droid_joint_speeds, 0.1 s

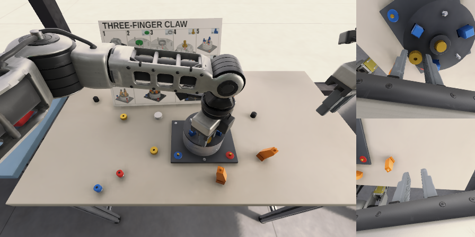R joints 94 78 -89 112 -88 94 17, 379 -367 192, 0 0 -100, 29 -96 0, 22. L joints 83 0 -96 91 83 -85 140, 356 -83 95, 0 1 -100, 74 -67 0, 32. Torso joints 470. Base. Head 0 52. Camera 115 0 486, 62 0 -78, 0 -100 0

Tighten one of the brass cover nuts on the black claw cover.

[0.00, 0.00, 0.00, 0.00, 0.00, 0.00, -0.01, 0.80, -0.07, -0.01, 0.09, -0.04, -0.03, -0.09, 1.13, 0.71, 0.000, 0.000, 0.000, 0.00, 0.00, 0.00]
